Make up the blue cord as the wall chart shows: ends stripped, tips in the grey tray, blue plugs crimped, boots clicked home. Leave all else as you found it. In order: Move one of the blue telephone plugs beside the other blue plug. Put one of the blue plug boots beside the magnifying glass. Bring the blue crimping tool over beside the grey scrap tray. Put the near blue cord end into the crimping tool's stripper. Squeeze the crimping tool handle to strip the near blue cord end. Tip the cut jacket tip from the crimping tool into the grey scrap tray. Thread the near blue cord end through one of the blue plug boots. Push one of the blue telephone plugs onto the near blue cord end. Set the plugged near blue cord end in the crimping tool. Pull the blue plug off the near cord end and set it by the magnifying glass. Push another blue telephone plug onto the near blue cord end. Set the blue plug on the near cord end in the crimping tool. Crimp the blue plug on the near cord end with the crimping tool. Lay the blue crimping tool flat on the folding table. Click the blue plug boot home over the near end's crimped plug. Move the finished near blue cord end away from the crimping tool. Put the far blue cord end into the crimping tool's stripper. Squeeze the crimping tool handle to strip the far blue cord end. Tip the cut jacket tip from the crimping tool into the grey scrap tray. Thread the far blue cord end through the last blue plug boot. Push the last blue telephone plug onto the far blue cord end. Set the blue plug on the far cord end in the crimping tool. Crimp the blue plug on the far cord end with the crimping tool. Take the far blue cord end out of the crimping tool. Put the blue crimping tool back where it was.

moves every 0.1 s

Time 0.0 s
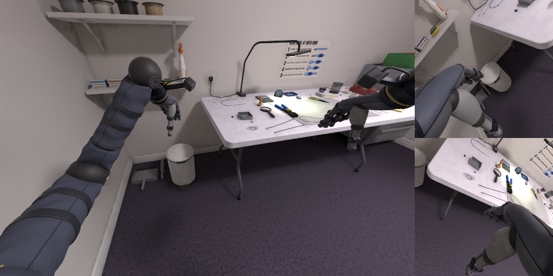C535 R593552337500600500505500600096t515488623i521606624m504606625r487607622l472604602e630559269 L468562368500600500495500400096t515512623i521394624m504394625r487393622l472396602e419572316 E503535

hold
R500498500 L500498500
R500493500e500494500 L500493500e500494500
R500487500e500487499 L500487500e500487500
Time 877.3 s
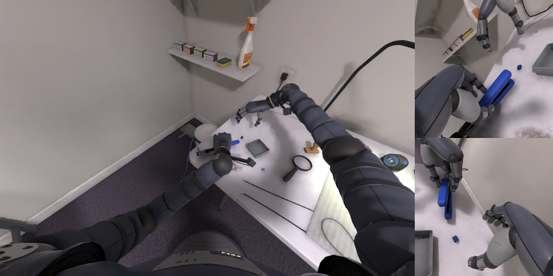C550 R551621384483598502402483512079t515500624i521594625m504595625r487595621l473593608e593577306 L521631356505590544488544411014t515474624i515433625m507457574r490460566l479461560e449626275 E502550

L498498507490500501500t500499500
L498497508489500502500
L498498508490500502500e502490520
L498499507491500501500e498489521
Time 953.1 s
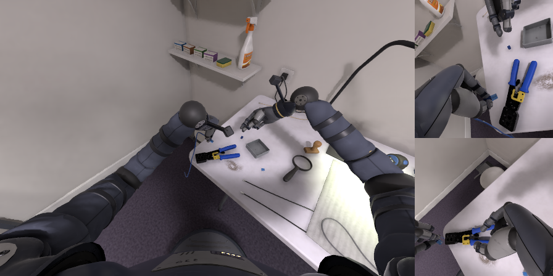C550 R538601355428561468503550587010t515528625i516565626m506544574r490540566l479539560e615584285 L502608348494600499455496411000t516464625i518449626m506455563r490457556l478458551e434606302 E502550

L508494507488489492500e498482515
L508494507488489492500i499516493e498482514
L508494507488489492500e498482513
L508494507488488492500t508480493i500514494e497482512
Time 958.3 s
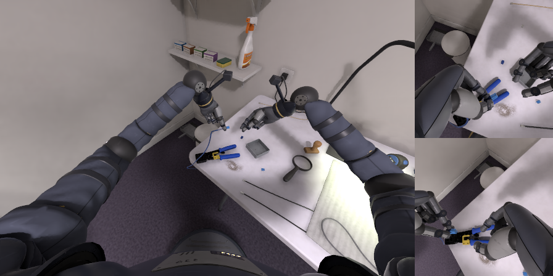C550 R538601355428561468503550587010t515528625i516565626m506544574r490540566l479539560e615584285 L516600356545577454496451413000t517465625i517449625m506455563r490457556l478458551e433586315 E502550

hold
hold
Lt500486496i501507498
hold
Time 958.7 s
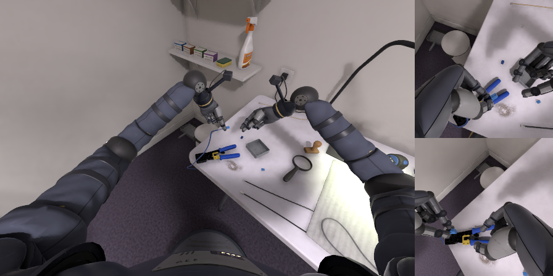C550 R538601355428561468503550587010t515528625i516565626m506544574r490540566l479539560e615584285 L516600356545577454496451413000t517465624i517449625m506455563r490457556l478458551e433586315 E502550

hold
hold
Li502510496
hold
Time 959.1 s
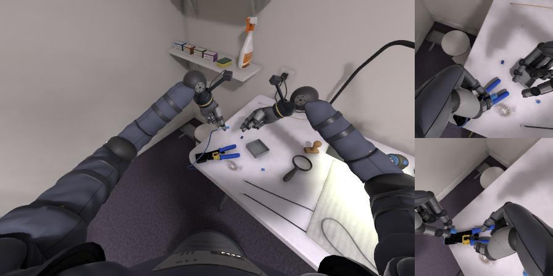C550 R538601355428561468503550587010t515528625i516565626m506544574r490540566l479539560e615584285 L516600356545577454496451413000t516463624i516446626m506455563r490457556l478458551e433586315 E502550

hold
hold
hold
hold
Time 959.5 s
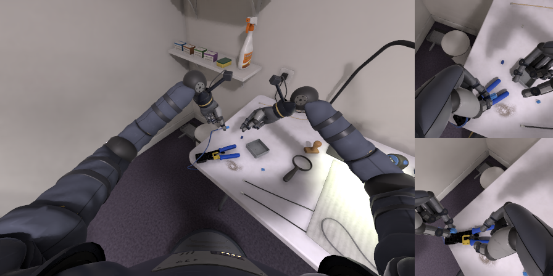C550 R538601355428561468503550587010t515528625i516565626m506544574r490540566l479539560e615584285 L516600356545577454496451413000t516462624i517446626m506455563r490457556l478458551e433586315 E502550

hold
hold
hold
hold
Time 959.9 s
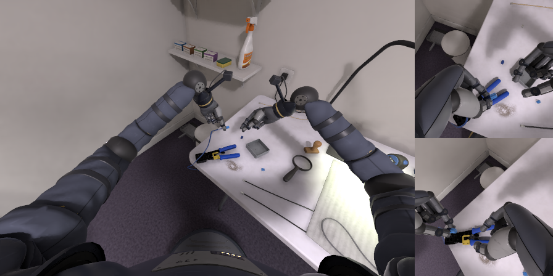C550 R538601355428561468503550587010t515528625i516565626m506544574r490540566l479539560e615584285 L516600356545577454496451413000t516462624i517446626m506455563r490457556l478458551e433586315 E502550

hold
hold
hold
hold
